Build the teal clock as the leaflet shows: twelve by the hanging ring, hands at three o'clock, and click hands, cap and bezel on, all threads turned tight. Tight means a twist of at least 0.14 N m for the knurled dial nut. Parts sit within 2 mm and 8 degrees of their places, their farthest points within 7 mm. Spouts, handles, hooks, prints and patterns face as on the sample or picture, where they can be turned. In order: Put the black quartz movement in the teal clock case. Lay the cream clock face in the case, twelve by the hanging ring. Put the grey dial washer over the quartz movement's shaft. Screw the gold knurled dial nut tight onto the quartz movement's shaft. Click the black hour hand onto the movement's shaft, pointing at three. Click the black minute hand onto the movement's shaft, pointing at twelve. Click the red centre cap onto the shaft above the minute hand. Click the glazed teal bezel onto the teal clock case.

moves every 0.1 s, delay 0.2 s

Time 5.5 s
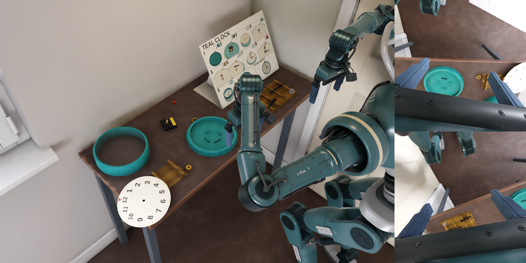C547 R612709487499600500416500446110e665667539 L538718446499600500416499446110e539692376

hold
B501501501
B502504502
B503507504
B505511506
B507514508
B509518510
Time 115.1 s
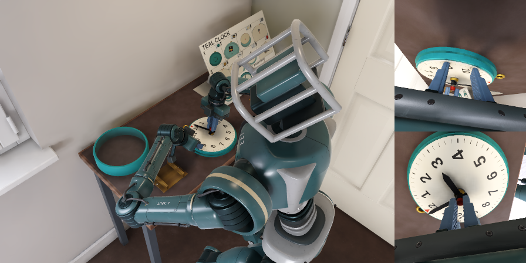C547 R515763499488598487572500431012e588736525 L499768483542578546428499569040e454728386

R500502500500491500500e499494504
R500501500500495500500
hold
hold
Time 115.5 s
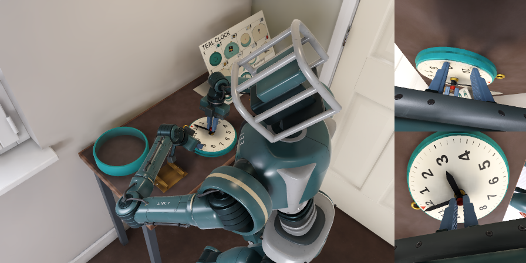C547 R515763499490598486581500442012e588735526 L499768483542578546428499569040e454728386

R500505500
R500509500
R500512500
R500515501
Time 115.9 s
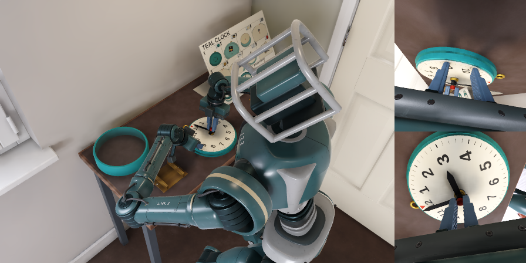C547 R515763499489598486582500443012e588735526 L499768483542578546428499569040e454729386

R500518501
R500520500
R500520500
R500519500
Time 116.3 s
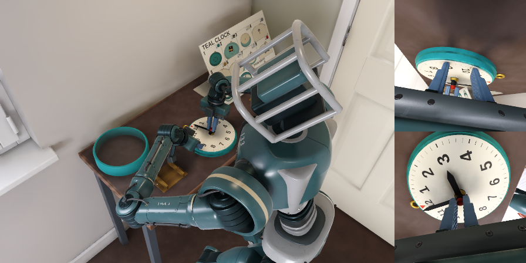C547 R515763499488598486582501443012e589735526 L499768483542578546428499569040e455728387

R500514500
R500508500
R500503500
R500498500
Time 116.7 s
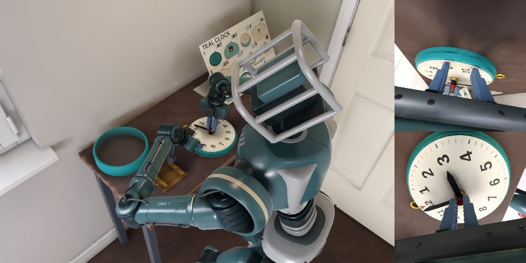C547 R515763499489598486582501443012e589735526 L499768483542578546428499569040e454729387

R500497500
hold
hold
R500500501
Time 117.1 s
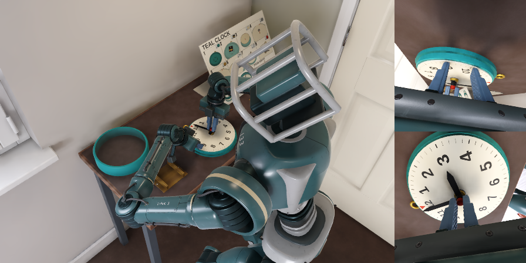C547 R515763499490598486582500443012e588735526 L499768483543578546428499569040e454729386

R500502501500500500514
hold
hold
hold
hold
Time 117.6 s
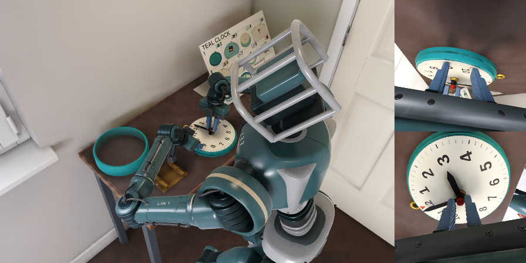C547 R515763499490599486582500442022e588735526 L499768483543578546428499569040e454729387

hold
R500495500e498494503 L500497499
R500489500501500499500e495490506 L500488499498500501500
R500484500504500497500e489486508 L500480500496500503500
R500483500506500496500e483483508 L500478500493500506500
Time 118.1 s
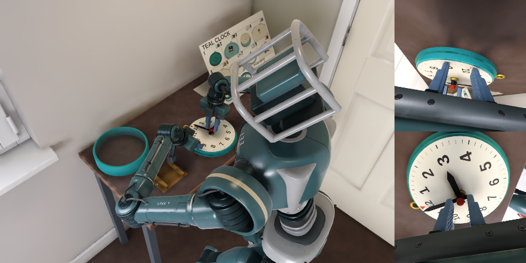C547 R515763499490598486582500443026e588734527 L499768483542579545428500569040e454728387

R499484500507500495500e481484507 L500483500490500510500
R500487500507500495500e481486504 L501489499487500512500
R500490500506500496500e486489503 L500492500486500513500
R500493500504500497500e490491502 L500493500486500513500
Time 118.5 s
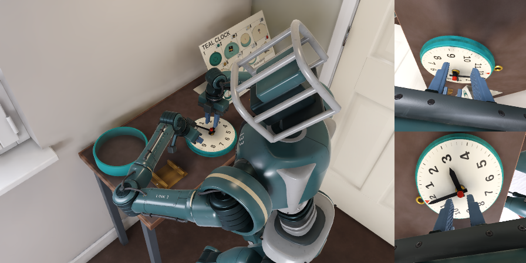C547 R515755499495600494582500442026e582727530 L499759483535586537427500569040e453720393

Re496495502 L500494500486500513500
L499493500486500513500
L500494500488500512500
L500494500490500510500
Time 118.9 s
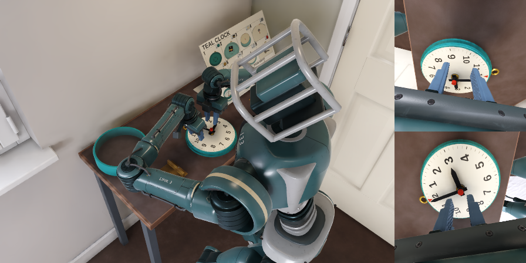C547 R514752499500600500582500442026e577723531 L499756483517597518427500568040e456709407

L500496500492501507500
L500498500495501505500
L501499501
L502500501499500501500
